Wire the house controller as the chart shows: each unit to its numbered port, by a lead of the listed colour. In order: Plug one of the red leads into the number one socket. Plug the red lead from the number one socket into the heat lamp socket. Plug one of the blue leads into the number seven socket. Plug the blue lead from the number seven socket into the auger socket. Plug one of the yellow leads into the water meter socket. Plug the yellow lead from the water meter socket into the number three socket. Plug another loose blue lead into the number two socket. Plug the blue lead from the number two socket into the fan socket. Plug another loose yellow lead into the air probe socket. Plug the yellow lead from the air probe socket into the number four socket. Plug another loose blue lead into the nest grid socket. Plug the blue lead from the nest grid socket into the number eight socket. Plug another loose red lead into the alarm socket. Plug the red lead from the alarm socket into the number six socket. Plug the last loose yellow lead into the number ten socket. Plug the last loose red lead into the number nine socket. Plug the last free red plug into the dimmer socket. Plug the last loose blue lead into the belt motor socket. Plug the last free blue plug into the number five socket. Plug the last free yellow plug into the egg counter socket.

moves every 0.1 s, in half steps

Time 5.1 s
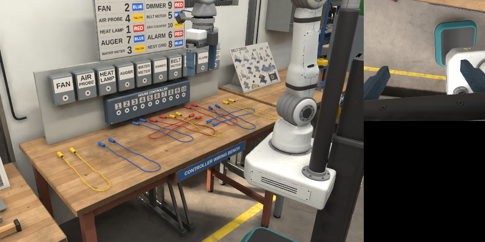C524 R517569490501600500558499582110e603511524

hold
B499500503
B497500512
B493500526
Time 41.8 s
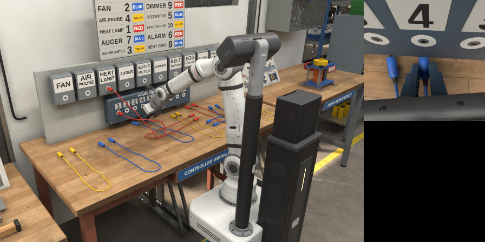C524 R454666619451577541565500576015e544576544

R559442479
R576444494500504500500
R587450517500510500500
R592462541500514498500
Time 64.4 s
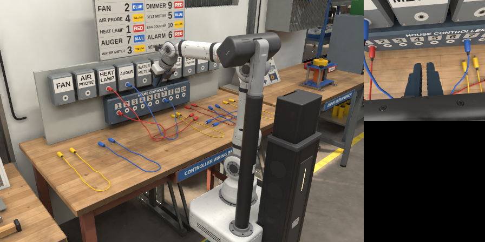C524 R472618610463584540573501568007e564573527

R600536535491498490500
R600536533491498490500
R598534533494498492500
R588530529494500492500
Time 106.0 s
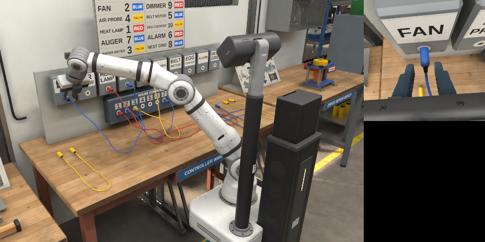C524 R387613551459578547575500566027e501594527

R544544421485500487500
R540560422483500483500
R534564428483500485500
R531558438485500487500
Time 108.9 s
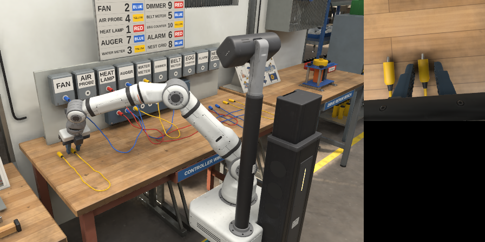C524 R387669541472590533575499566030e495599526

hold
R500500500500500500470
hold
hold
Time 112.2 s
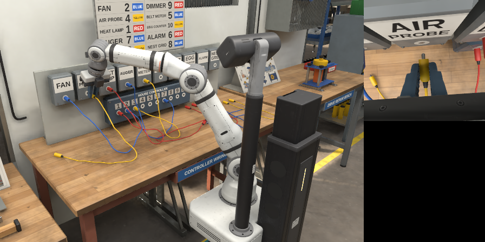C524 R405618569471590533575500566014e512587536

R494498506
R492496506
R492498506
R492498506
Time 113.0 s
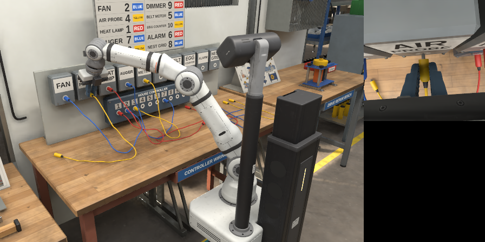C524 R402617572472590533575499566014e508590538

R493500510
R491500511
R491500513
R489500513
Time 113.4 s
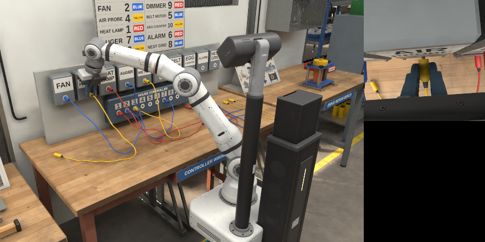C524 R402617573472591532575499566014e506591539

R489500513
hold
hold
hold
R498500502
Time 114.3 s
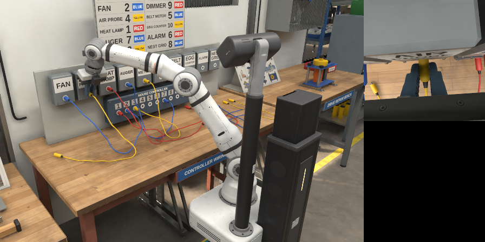C524 R401617574471590533575500566014e506591539

hold
hold
R502500498500500498516
hold
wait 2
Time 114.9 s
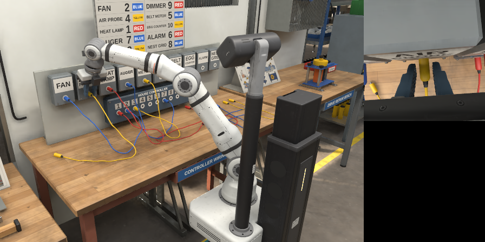C524 R401617573472590533575499566029e506591539

hold
hold
R506492492
R515476477
R517470453
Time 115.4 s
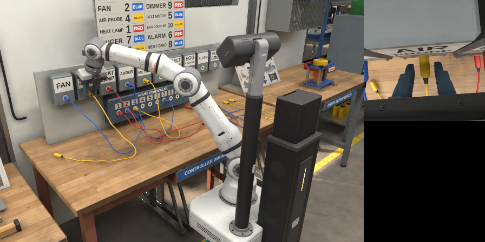C524 R402616572472590533575499566030e507590538

R510484427502500504500
R497510410504502506500
R489530402508502508500
R481544403510502507500
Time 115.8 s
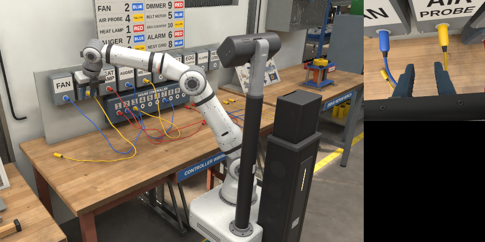C524 R403616555469588536576499565030e511587531

R477552403511500509500
R477552405511500509500
R477552405508500508500
R475554405508502508500
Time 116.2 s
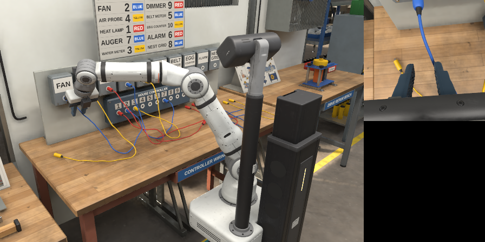C524 R398626536464583543576499565030e511587522

R471558411511502509500
R468568426511500509500
R461580448508500508500
R461586476
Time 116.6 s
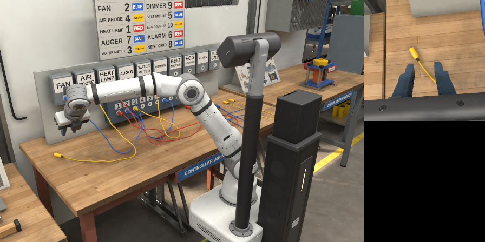C524 R392640521460577549577499564030e505592515

R462582502
R469566518
R475552523
R483534519
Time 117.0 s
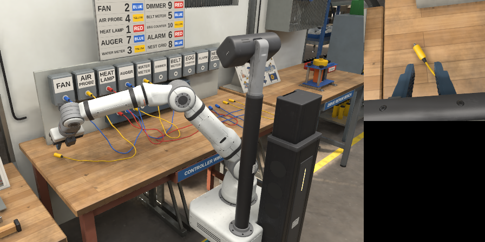C524 R385654523460577550577499564030e499597514

hold
R498502502
hold
hold
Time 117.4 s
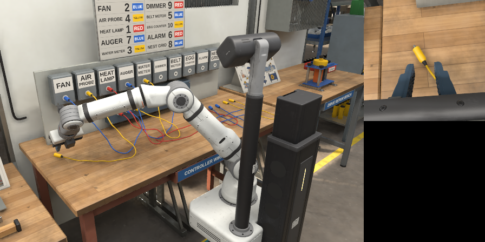C524 R384656524460577549577499564030e498598515

R502500502500492500500
R502500502500484500500
R502498504500476500500
R500498504500472500500
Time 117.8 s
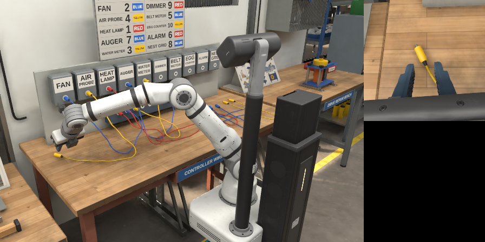C524 R384656525454577544568499573030e500595516

R502500506500468500500
R500502506500466502500
R500502506500466502500
R496504506500468500500
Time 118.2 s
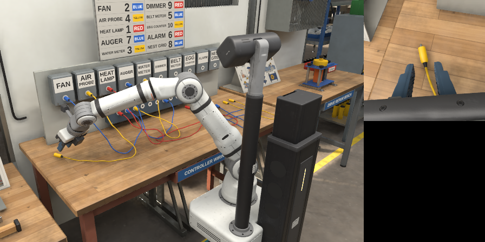C524 R384657526444577532550499587030e506591520

R487518511500474500500
R477532515500484500500
R473540516
R473536514
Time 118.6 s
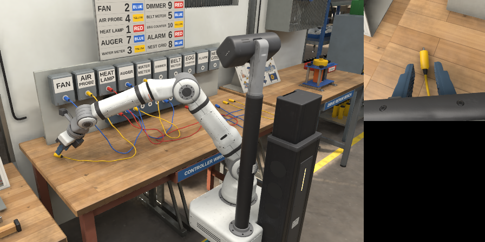C524 R380663528442577527541499591030e504592522

R477532511
R478526509
R484520507
R488516507
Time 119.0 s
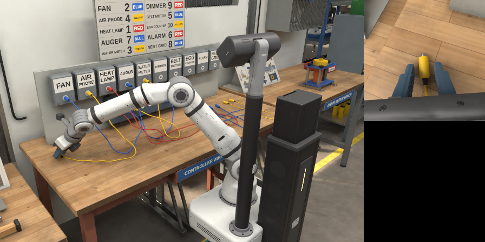C524 R376668530442577527541499591030e499595523

R492510502
hold
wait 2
R500500502500500500470
hold
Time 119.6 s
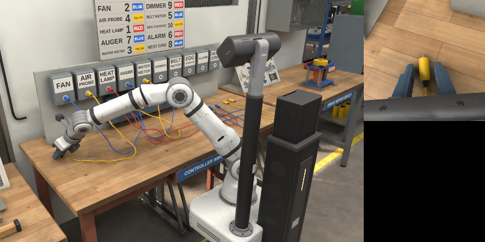C524 R375669530442577527541499591030e498596523

hold
R500500500
hold
hold
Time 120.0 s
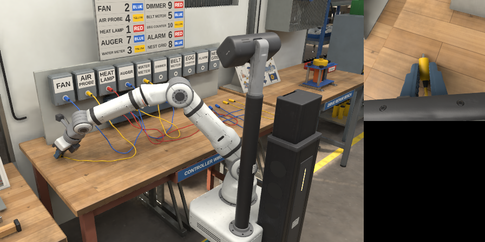C524 R375669531442577527541499591014e498596523

R510490495
R525474489
R543450480
R552436471500500498500
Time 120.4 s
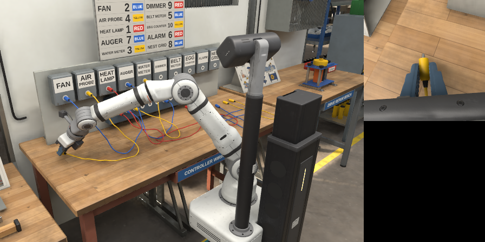C524 R381662528441577527541499591014e503593523

R556422465498504498500
R556414461498512498500
R556408463500518500500
R556408471500522500500
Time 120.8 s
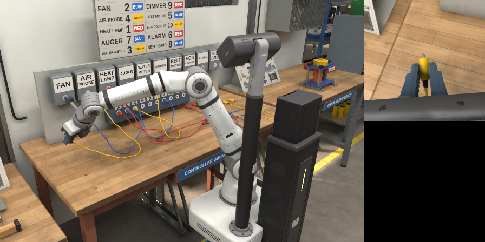C524 R392645520444577531548500587014e514586520

R564418494500522500500
R574438528500518498500
R579460560500514498500
R580476578500510500500
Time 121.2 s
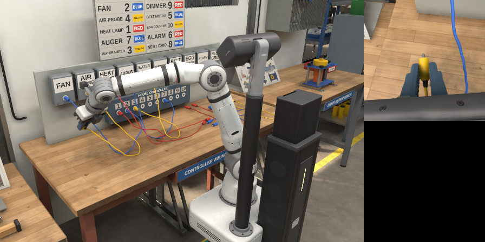C524 R407633527448577537558500581014e526580522

R579488582500508500500
R577490584500508498500
R577490584500508498500
R577490584500508500500
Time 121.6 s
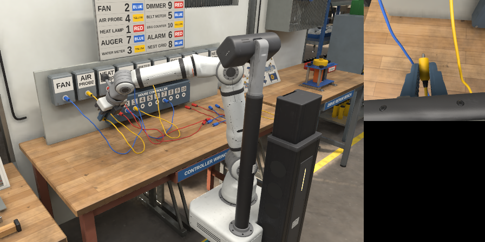C524 R423632544450577540562500578014e542575527

R579490584502508500500
R579490584502508500500
R579490584500510498500
R577490584500510498500
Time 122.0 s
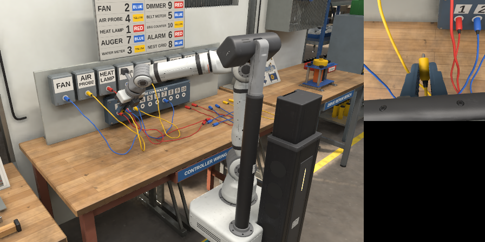C524 R438630561453577542567500574014e557573529

R577490584500508498500
R579490584500508500500
R579488586500508500500
R577490584502508500500
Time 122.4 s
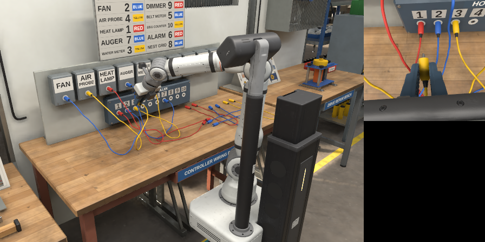C524 R454628578455577544570500571014e568573527

R577492586502508500500
R575494588502510500500
R559510591500510498500
R535532592
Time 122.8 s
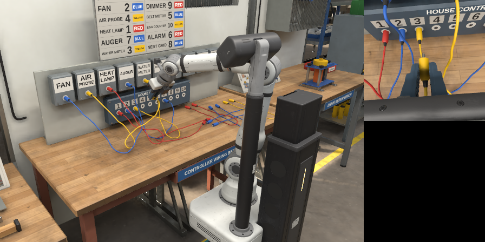C524 R467628596457577547574500567014e574574523

R505558586
R478574573502502500500
R463576560
R459570548
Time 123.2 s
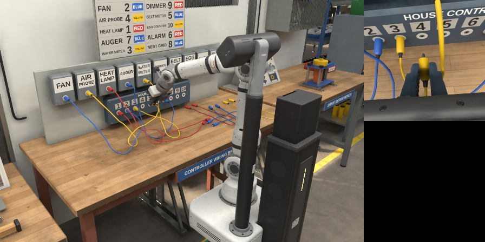C524 R464642610458577548575500566014e563573528

R466556538
R471544528
R483528517
R492512508
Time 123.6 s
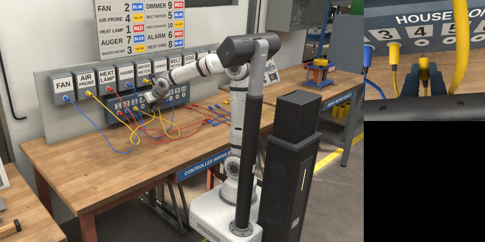C524 R459650615458577548575500566014e554574534

R498502502
hold
hold
R498498500
R496496504
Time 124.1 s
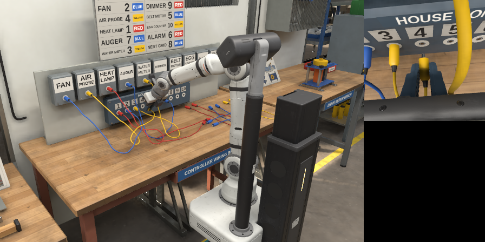C524 R458650615458577548575500566014e554574535

R494496506
R492496508
R492496508
R492498508
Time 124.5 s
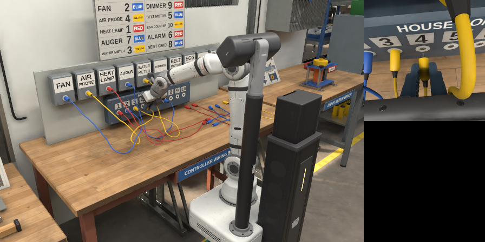C524 R457650617458577548575500566014e552574536

R492498508
R491498511
R491500511
R492500508
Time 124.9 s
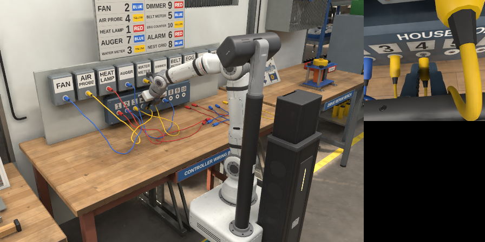C524 R455649618458577548575500566014e550574537

R493500510
R491500511
R489500513
R489500513
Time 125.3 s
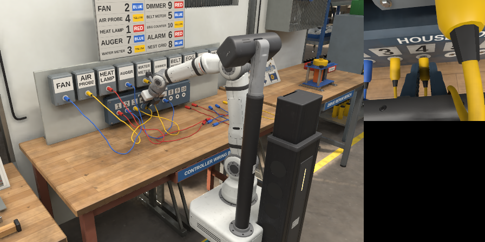C524 R455649619459578547575500566014e549574538

R489500513
hold
hold
R498500502
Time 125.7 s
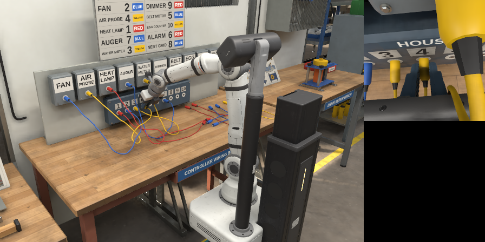C524 R454649620459578547575500566014e549575539

R502500498
hold
hold
R502500498500500500516
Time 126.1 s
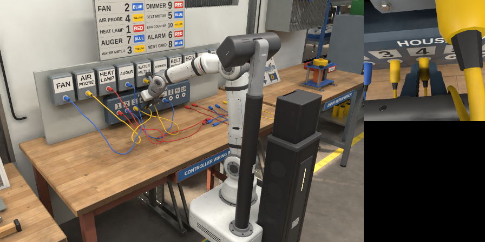C524 R454649620458577548575500566014e549574538

hold
hold
hold
R500498500
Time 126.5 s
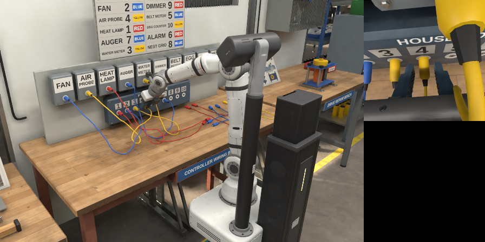C524 R454649619458577548575500566030e549574538

R508484492
R519464479
R530440466498500500500
R538426460498500498500
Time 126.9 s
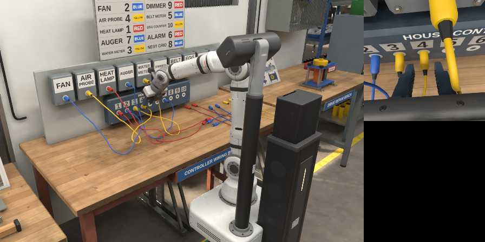C524 R459641615458577548575500566030e555574534

R552420461
R566422464
R585440485500502500500
R599464511500506500500
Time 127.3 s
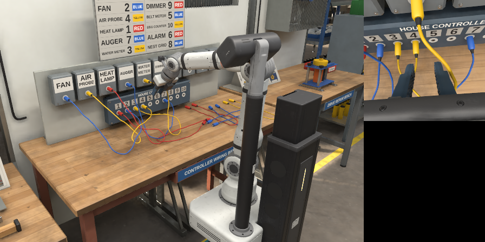C524 R473628610458577548575500566030e568573524

R604490534500510498500
R603506548500510498500
R601516554498510498500
R601520556496508498500
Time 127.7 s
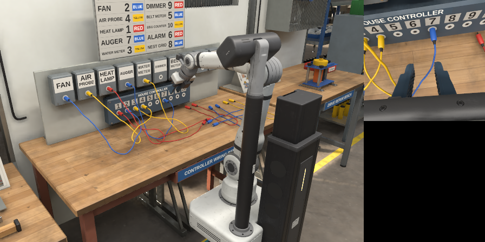C524 R493629619462578549579501561030e572574516

R599518557498508498500
R599520557500510498500
R601518556502510500500
R601518556504510500500
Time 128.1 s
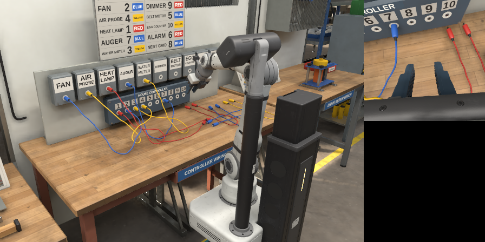C524 R513632630464578551583501556030e568575514

R601520556504508500500
R599520557502508500500
R601520556500510500500
R601520556500510498500
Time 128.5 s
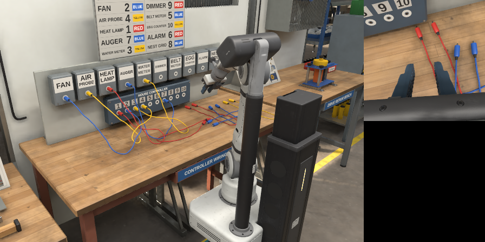C524 R534636641466577554586501552030e563574518

R601520556500508498500
R599522559502508500500
R594530561502510500500
R584542563500510500500
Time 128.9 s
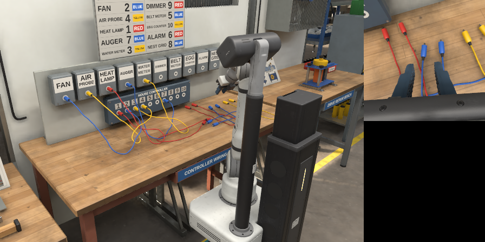C524 R553641653469577556588501547030e562573528

R558554563500508498500
R527564559
R498562544
R486552533
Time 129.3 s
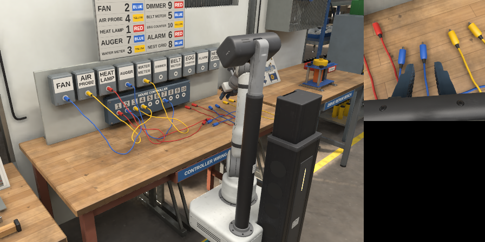C524 R557653663471577557589501545030e564574543

R487532517
R492514506
hold
hold
hold
